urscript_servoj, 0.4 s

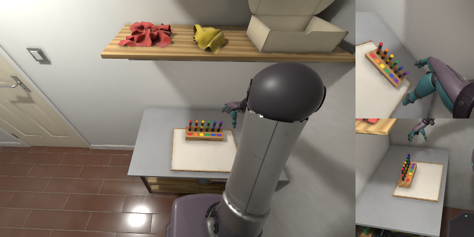R joints 2 24 -23 109 -117 -31 93, 540 -109 283, 0 -5 -100, 97 26 -1, 96, tips 15 -12 123, 24 105 124, 6 106 126, -10 40 66, -21 39 59. Torso joints 785. Base. Camera 20 156 867, 65 2 -76, 3 -100 0
servoj([0.0392, 0.4225, -0.3970, 1.8945, -2.0434, -0.5418, 1.6170])
rq_move(0)
set_thumb([0.015, -0.012, 0.123])
set_index([0.024, 0.105, 0.124])
set_middle([0.006, 0.106, 0.126])
set_ring([-0.010, 0.040, 0.066])
set_little([-0.021, 0.039, 0.059])
set_torso([0.785])
set_base([0.000, 0.000, 0.0000])

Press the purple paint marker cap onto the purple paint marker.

halt
